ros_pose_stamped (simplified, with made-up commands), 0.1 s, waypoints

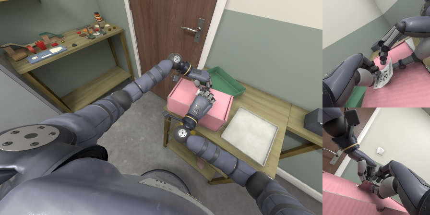R 539 -9 153, 91 -14 -39, 35 -21 91, 14, tips 16 32 124, 21 61 125, 4 62 125, -13 62 122, -28 64 109. L 598 -15 132, 5 -43 -90, -8 90 -43, 0, tips 15 -48 122, 22 -55 126, 4 -50 125, -13 -51 122, -28 -53 110. Base. Camera 116 28 583, 53 23 -81, 39 -92 0
right_pose: {position: {x: 0.5390, y: -0.0090, z: 0.1531}, orientation: {x: 0.670, y: 0.494, z: 0.393, w: 0.391}}
right_gripper: {position: 0.0144}
right_thumb: {thumb_x: 0.0155, thumb_y: 0.0324, thumb_z: 0.1243}
right_index: {index_x: 0.0212, index_y: 0.0614, index_z: 0.1251}
right_middle: {middle_x: 0.0042, middle_y: 0.0620, middle_z: 0.1252}
right_ring: {ring_x: -0.0126, ring_y: 0.0625, ring_z: 0.1215}
right_little: {little_x: -0.0280, little_y: 0.0639, little_z: 0.1091}
left_pose: {position: {x: 0.5982, y: -0.0151, z: 0.1319}, orientation: {x: -0.043, y: 0.975, z: -0.220, w: 0.014}}
left_gripper: {position: 0.0000}
left_thumb: {thumb_x: 0.0150, thumb_y: -0.0479, thumb_z: 0.1220}
left_index: {index_x: 0.0219, index_y: -0.0547, index_z: 0.1256}
left_middle: {middle_x: 0.0039, middle_y: -0.0503, middle_z: 0.1246}
left_ring: {ring_x: -0.0128, ring_y: -0.0507, ring_z: 0.1217}
left_little: {little_x: -0.0276, little_y: -0.0534, little_z: 0.1096}
base: {forward: 0.0000, left: 0.0000, turn_left: 0.000}

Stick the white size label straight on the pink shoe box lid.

right_pose: {position: {x: 0.5404, y: -0.0092, z: 0.1530}, orientation: {x: 0.671, y: 0.494, z: 0.392, w: 0.390}}
right_gripper: {position: 0.0133}
right_thumb: {thumb_x: 0.0154, thumb_y: 0.0325, thumb_z: 0.1242}
right_index: {index_x: 0.0212, index_y: 0.0610, index_z: 0.1251}
right_middle: {middle_x: 0.0043, middle_y: 0.0619, middle_z: 0.1252}
right_little: {little_x: -0.0280, little_y: 0.0640, little_z: 0.1091}
left_pose: {position: {x: 0.5989, y: -0.0138, z: 0.1268}, orientation: {x: -0.043, y: 0.975, z: -0.216, w: 0.009}}
left_thumb: {thumb_x: 0.0163, thumb_y: -0.0558, thumb_z: 0.1188}
left_index: {index_x: 0.0202, index_y: -0.0464, index_z: 0.1231}
left_middle: {middle_x: 0.0046, middle_y: -0.0473, middle_z: 0.1238}
left_ring: {ring_x: -0.0127, ring_y: -0.0513, ring_z: 0.1217}
left_little: {little_x: -0.0276, little_y: -0.0533, little_z: 0.1096}
base: {forward: 0.0000, left: 0.0000, turn_left: 0.001}
